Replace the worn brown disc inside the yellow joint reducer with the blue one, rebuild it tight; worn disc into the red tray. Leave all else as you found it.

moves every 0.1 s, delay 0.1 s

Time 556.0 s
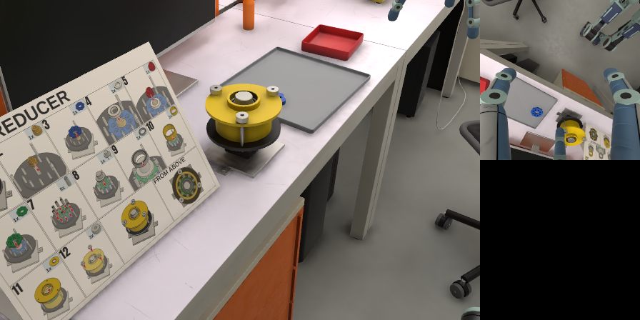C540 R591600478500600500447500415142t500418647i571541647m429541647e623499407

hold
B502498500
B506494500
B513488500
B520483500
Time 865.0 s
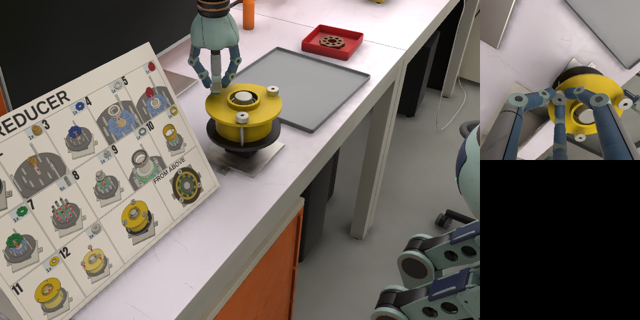C540 R488636475500600500590500457019t500483646i515508646m484509646e559525461

Rt500507497i492494496m509494495
Rt500508497m510493495
Rt500509496i490493495m512492494
R500500501500502500500t500511495i488491493m514491492
R500500501500511500500
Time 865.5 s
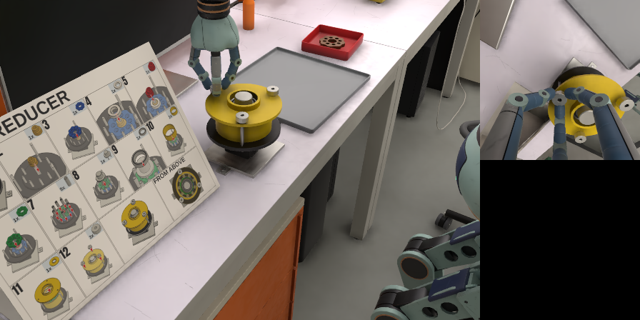C540 R488636475500600500590500457019t500483646i515508646m484509647e558525461

R500500501500524500500
R500500501501538500500
R500500501501549500500
R501500501500555500500
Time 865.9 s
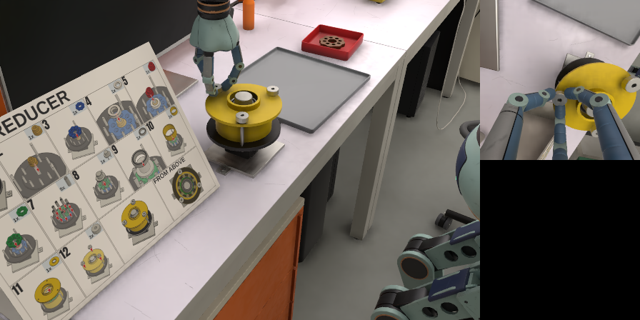C540 R488636475500600500564500423018t500483646i515508646m484509646e558525461

R501500501500555500500
R500500500500555500500
R500499500500556500500
R500499500500556500500
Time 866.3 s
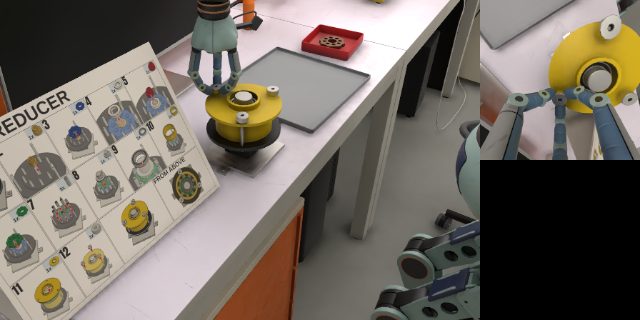C540 R488636475500600500477500403018t500483646i515508646m485509646e558525460

R500500500500556500500
R500500500500555500500i487493493
R500500500500555500500
R500500500500555500500
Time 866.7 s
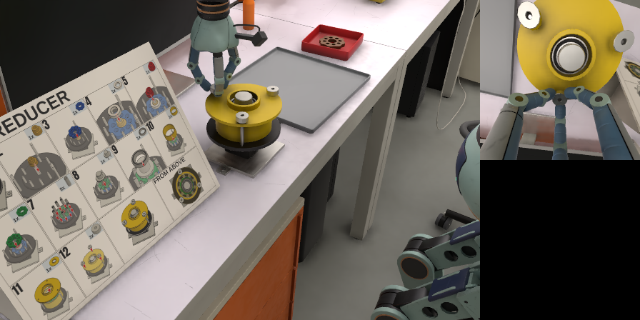C540 R488636475500600500418500443018t500483646i515508646m485509646e558525460

R500500500500555501500
R500500501500555501500
R500499501500555500500
R499500501500556500500
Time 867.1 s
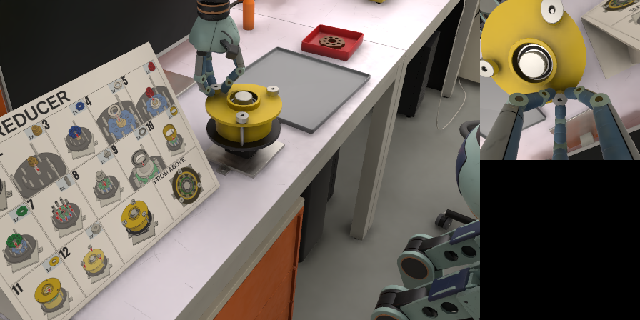C540 R488636475500600500402500522019t500483646i515508646m485510646e558525460

R499500501500555500500
R500499501500555500500m512490493
R500500501500555501500
R500500501500555501500
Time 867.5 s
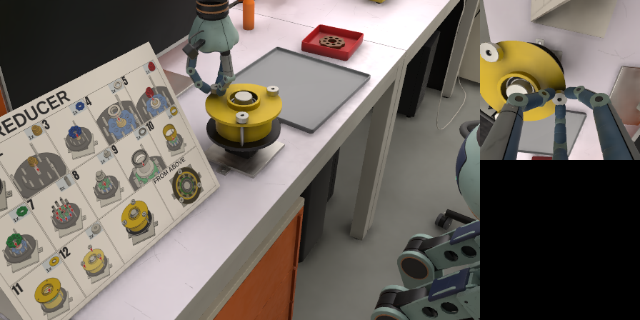C540 R487636475500600500450500587019t500483646i515508646m485509646e558525460

R500499501500555500500
R500500500500554500500
R500500500500555500500
R500499501500555500500
